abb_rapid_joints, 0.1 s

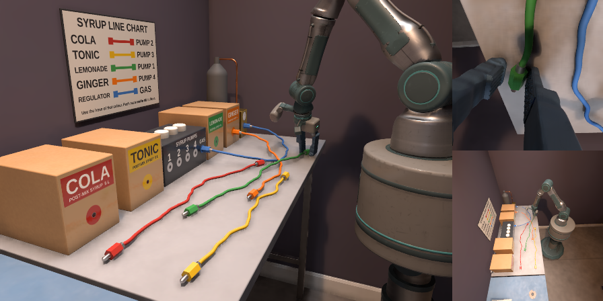R joints 6 37 128 -66 18 146, 469 -117 16, 10 -30 -95, 99 5 9, 30. Torso joints 236. Base. Camera -217 977 382, 69 -67 -28, -70 -72 0
MoveAbsJ [5.8,37.0,127.5,-66.3,18.4,146.2], vmax, fine, tool0;
g_MoveTo 29.9;
Set_torso [236.4];
Set_base [0.0,0.0,0.0];

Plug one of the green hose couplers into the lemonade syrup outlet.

MoveAbsJ [5.8,37.1,127.5,-66.5,18.4,146.3], vmax, fine, tool0;
g_MoveTo 0.9;
Set_base [0.1,0.0,0.0];
